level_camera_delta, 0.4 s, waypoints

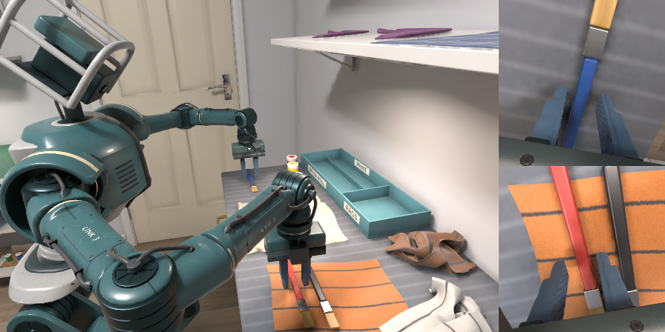R 59 471 508, 1 100 1, 99 -1 11, 30. L -31 475 1050, 0 100 0, -99 0 -14, 31. Base. Camera 498, -3 39 92, 100 7 0

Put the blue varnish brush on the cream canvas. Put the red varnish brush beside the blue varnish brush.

R500508500500499500500 L500508500500500500500 B500500500
